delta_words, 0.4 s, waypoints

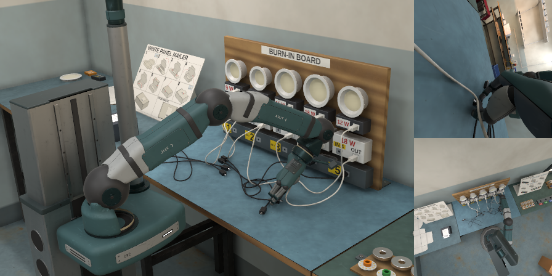R 165 787 1437, -38 88 27, -58 0 -81, 14, tips 15 26 124, 16 67 126, 7 43 74. Base. Camera 802, -2 38 93, 100 5 0

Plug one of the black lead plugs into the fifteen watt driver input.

R down 1 tipaway 0 close 5t500505500i499495500m500500500 B500500500
